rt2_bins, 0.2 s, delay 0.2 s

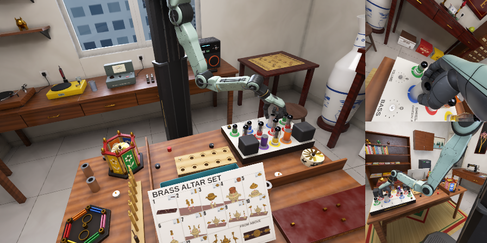R 630 233 127, 0 1 -100, 68 73 1, 37, tips 18 27 149, 31 82 150, 9 83 149, -13 52 67. Base. Camera 1174 -711 818, -71 42 -56, 56 82 -10

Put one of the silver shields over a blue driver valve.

0 129 129 134 128 128 128 160 128 123 128 128 133 128 128 132 128 128 128 129 128 128 128
